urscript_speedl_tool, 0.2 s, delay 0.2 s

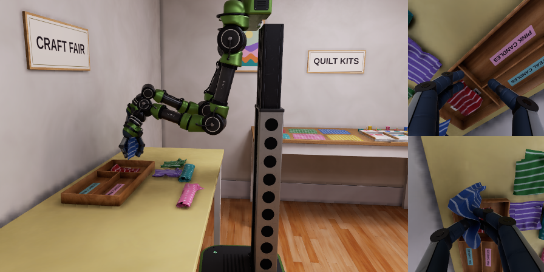R -393 313 1861, -8 100 1, 99 8 -8, 0, tips 0 -7 145, 12 3 147, -12 4 147. L -345 381 1575, -4 100 1, -80 -3 -60, 42, tips 0 30 145, 12 -29 147, -12 -29 147. Base. Camera 1326, 0 18 98, 100 -1 0

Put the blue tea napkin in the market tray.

speedl(in_tool([-0.114, -0.074, 0.011, 0.00, 0.00, 0.00]), a=5) # right
rq_move(255) # right
set_thumb([0.000, 0.000, 0.000]) # right
set_index([0.000, 0.000, 0.000]) # right
set_middle([0.000, 0.000, 0.000]) # right
speedl(in_tool([0.142, 0.001, 0.004, 0.01, 0.04, -0.69]), a=5) # left
rq_move(170) # left
set_thumb([0.000, 0.000, 0.000]) # left
set_index([0.000, 0.000, 0.000]) # left
set_middle([0.000, 0.000, 0.000]) # left
set_base([0.000, 0.000, 0.00])
